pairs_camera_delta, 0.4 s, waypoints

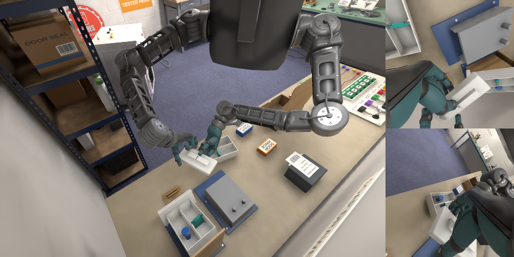R -24 103 745, 28 78 55, 54 -61 58, 88, tips 15 -4 124, 24 100 125, 7 99 126, -10 41 59. L 33 109 752, -66 55 -51, -5 -71 -70, 11, tips 15 -35 124, 23 -61 125, 6 -60 125, -10 -42 57. Base. Camera 1602, -6 -69 -72

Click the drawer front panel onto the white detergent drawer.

R: position x=-9 y=-30 z=-22 rotation rx=+0.9 ry=+2.3 rz=+1.2 grip=-9 thumb thumb_x=+0 thumb_y=+5 thumb_z=+0 index index_x=+0 index_y=-6 index_z=+0 middle middle_x=+0 middle_y=-6 middle_z=+0 ring ring_x=+0 ring_y=-1 ring_z=+7 | L: position x=+6 y=-5 z=+5 rotation rx=+2.0 ry=+2.2 rz=-0.9 grip=-11 thumb thumb_x=+1 thumb_y=-18 thumb_z=-6 index index_x=-1 index_y=+9 index_z=-3 middle middle_x=+0 middle_y=+9 middle_z=-4 ring ring_x=+0 ring_y=-1 ring_z=-1 | base forward=+0 left=+0 turn_left=+0.0
